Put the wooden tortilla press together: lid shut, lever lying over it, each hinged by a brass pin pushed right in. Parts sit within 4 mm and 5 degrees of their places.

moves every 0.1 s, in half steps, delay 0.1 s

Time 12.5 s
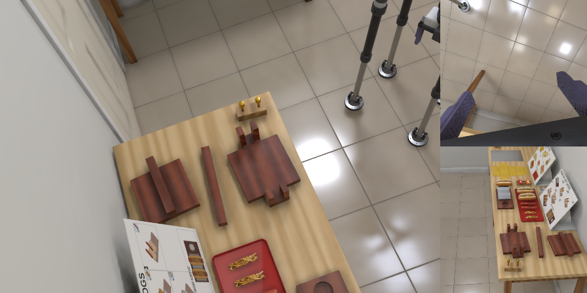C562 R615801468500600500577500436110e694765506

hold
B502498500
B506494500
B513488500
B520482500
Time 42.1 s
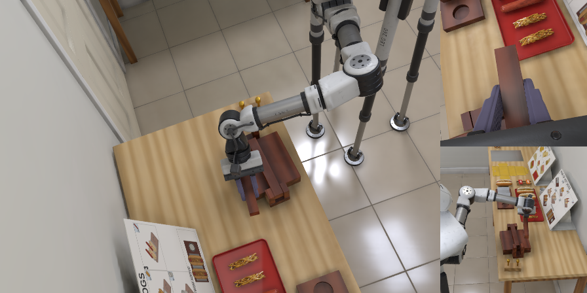C562 R482832374514580442402501478028e562771430

B492547500
B491548500
B491548500
B491548499
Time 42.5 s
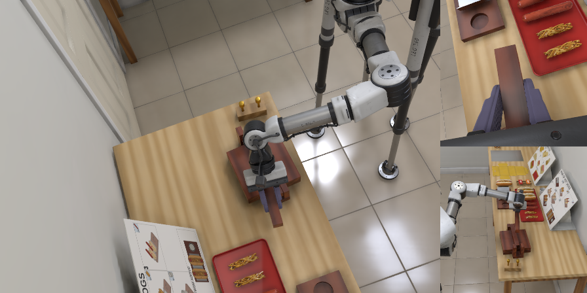C562 R499832365514580442402501478028e579771421

B491547499
B492546500
B492545500
B492543500
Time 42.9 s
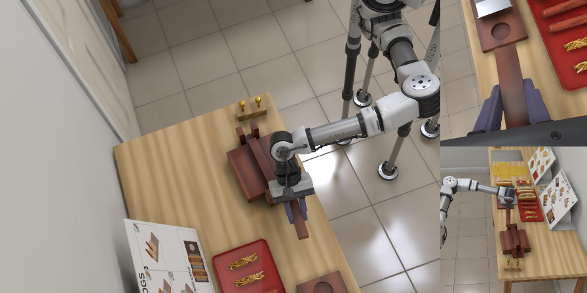C562 R517832354514580442402501478028e595771411

B492541499
B493538500
B494535500
B495532500
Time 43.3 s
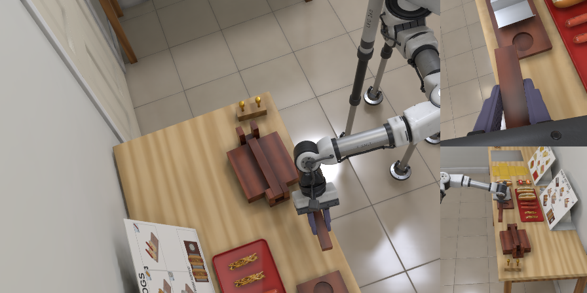C562 R529832348513580442402501478028e609771404

B495528499
B496524499
B496519500
B497515500
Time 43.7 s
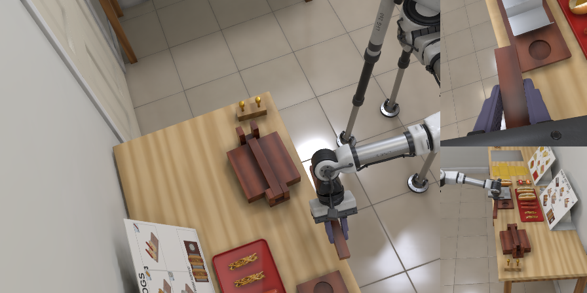C562 R538832342513580442402501479028e617771398

B498511500
B499506500
hold
hold
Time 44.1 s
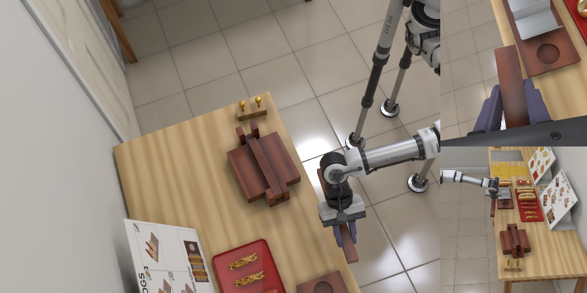C562 R542832340513580442402501479028e620771397

hold
hold
hold
R498496501500508500500
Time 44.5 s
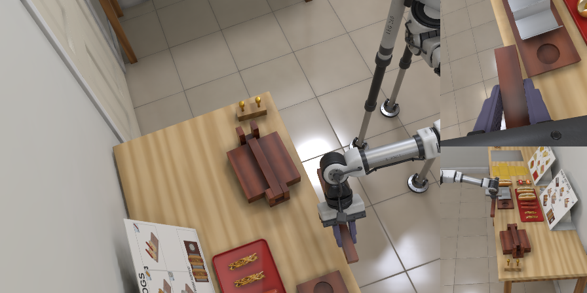C562 R542832340513580442402501478028e620771397

R493492505500518500500
R490486510502536499500
R482482517501548497500
R473480528501558497500
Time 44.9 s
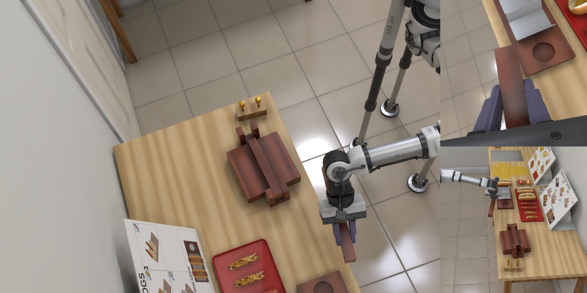C562 R540830342504580440400502495028e625770398

R464480539499562498500
R459482550499564498500
R455482558499564498500
R450484568499564496500
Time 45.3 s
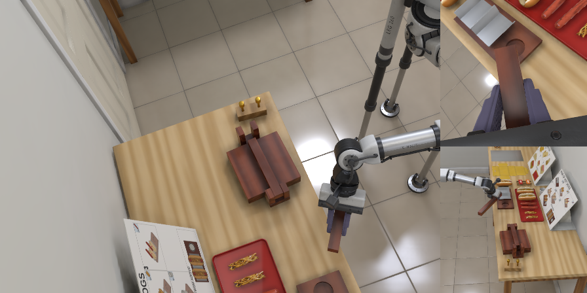C562 R533827350481580443407504537028e633770400

R443484576498564497500
R438486583499564498500
R437490589499564498500
R435492593499564498500
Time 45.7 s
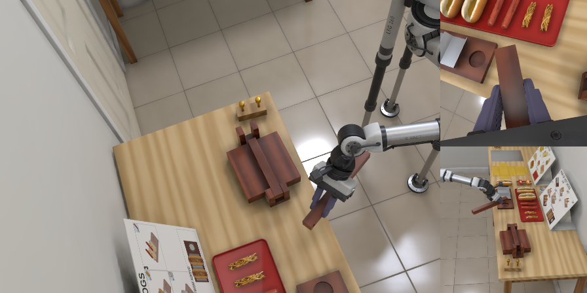C562 R519824367457579457436507577028e634771400

R435494596497564499500
R434494598497564499500
R434498601497564499500
R434500601497562499500
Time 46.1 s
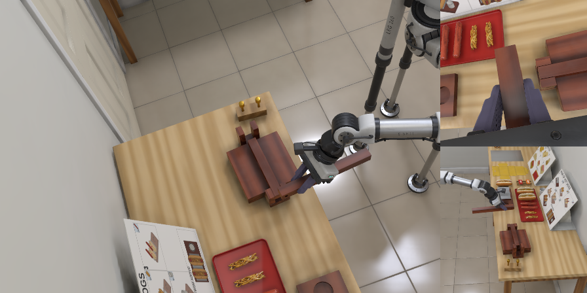C562 R508823384444579475470509595028e629775397

R437504599497562499500
R440506597497564499500
R443510594496564501500
R446512591496564501500
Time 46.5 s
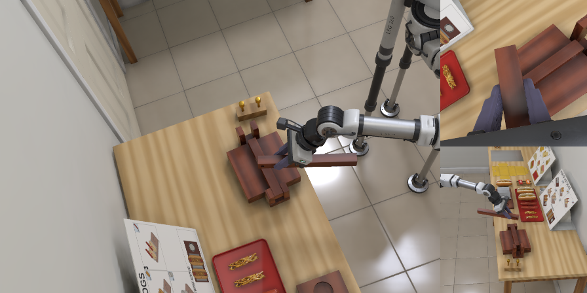C562 R495824403439579499513511599028e619782394

R451516584496564501500
R457520578497564502500
R463524569497564502500
R469528560497564502500
